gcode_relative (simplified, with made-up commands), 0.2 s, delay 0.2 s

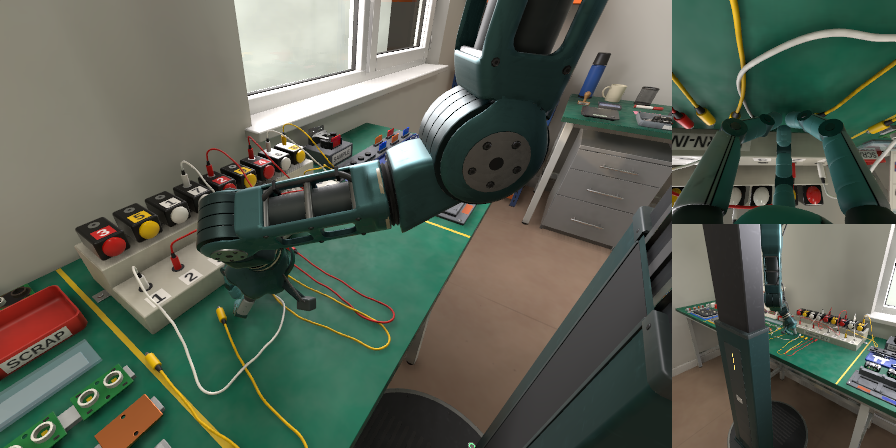R 378 104 22, 48 8 -87, 30 92 25, 6, tips 0 -12 153, 10 5 152, -10 6 152. Base. Camera 32 304 442, 48 -66 -58, -80 -60 2

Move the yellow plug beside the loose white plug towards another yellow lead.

G91 G1 X4.1 Y-13.2 Z9.2 A0.1 B5.6 C-6.1 S18.3
